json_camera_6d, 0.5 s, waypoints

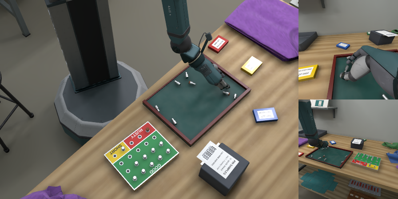R 291 -72 1341, 64 23 73, 30 81 -51, 23, tips 15 20 125, 15 73 126, 7 44 74. Camera 1133, -1 -54 -84
{"arm": {"position": [0.291, -0.072, 1.341], "rotation": [0.706, -0.547, -0.450, 0.296, 0.805, -0.513], "gripper": 0.023, "thumb": [0.015, 0.020, 0.125], "index": [0.015, 0.073, 0.126], "middle": [0.007, 0.044, 0.074]}}

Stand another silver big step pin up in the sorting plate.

{"arm": {"position": [0.293, -0.063, 1.345], "rotation": [0.704, -0.549, -0.451, 0.297, 0.804, -0.514], "gripper": 0.023, "thumb": [0.015, 0.020, 0.125], "index": [0.015, 0.073, 0.126], "middle": [0.006, 0.044, 0.073]}}
